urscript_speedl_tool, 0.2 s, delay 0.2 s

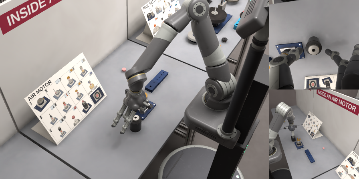R 13 1209 1006, 0 100 0, -69 0 -73, 76, tips 0 -51 175, 30 125 157, 0 48 178, -30 124 157. Base. Camera 1311, 1 71 70, 100 -1 0

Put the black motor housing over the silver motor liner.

speedl(in_tool([-0.001, 0.000, 0.066, 0.00, 0.00, 0.00]), a=5)
rq_move(128)
set_thumb([0.000, 0.000, 0.000])
set_index([0.000, 0.000, 0.000])
set_middle([0.000, 0.000, 0.000])
set_ring([0.000, 0.000, 0.000])
set_base([0.000, 0.000, 0.00])
